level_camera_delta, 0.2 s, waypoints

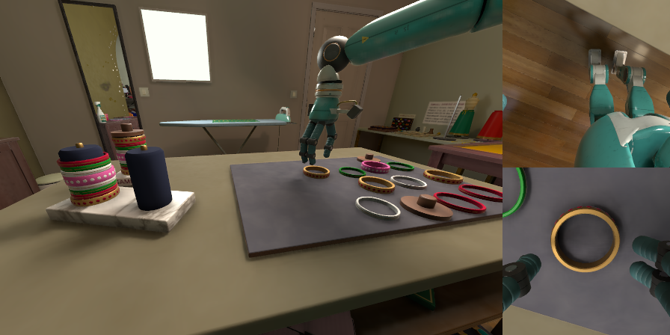R 185 127 445, -1 100 0, -78 -1 -62, 72, tips 0 -46 145, 12 44 146, -12 44 147. L -274 -112 -8, 0 100 0, 83 0 56, 126, tips 0 75 145, 12 -74 147, -12 -74 147. Base. Head -34 20. Camera 192, 0 34 94, 100 0 0

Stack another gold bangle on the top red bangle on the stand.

R500507500500500500499t500499500i500500500m500500500 L499500500498500499500 B500500500 E501500
